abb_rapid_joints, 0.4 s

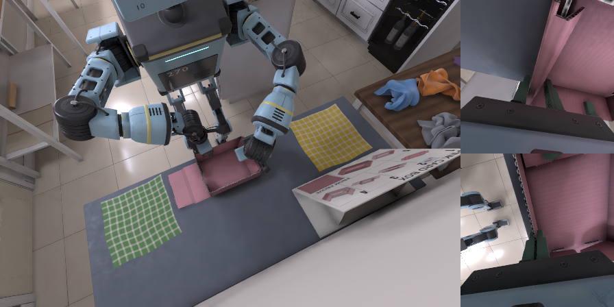R joints 134 24 -117 113 91 -57 -4, 447 -57 42, 7 14 -99, 100 0 7, 2. L joints 125 10 -119 66 129 -89 47, 499 84 39, -50 3 -87, 0 -100 -3, 29. Torso joints 377. Base. Camera 870 -93 819, -44 13 -89, 39 92 -6
T_ROB_R: MoveAbsJ [133.7,23.8,-117.5,112.8,90.8,-57.1,-3.9], vmax, fine, tool0;
T_ROB_R: g_MoveTo 2.1;
T_ROB_L: MoveAbsJ [125.1,10.2,-118.6,66.5,129.3,-88.7,47.2], vmax, fine, tool0;
T_ROB_L: g_MoveTo 29.1;
Set_torso [377.1];
Set_base [0.0,0.0,0.0];

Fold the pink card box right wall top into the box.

T_ROB_R: MoveAbsJ [133.1,23.9,-117.7,112.4,90.8,-56.8,-4.5], vmax, fine, tool0;
T_ROB_R: g_MoveTo 0.0;
T_ROB_L: MoveAbsJ [124.8,7.5,-120.2,63.9,127.9,-91.4,49.3], vmax, fine, tool0;
T_ROB_L: g_MoveTo 11.2;
Set_base [0.1,0.1,0.0];
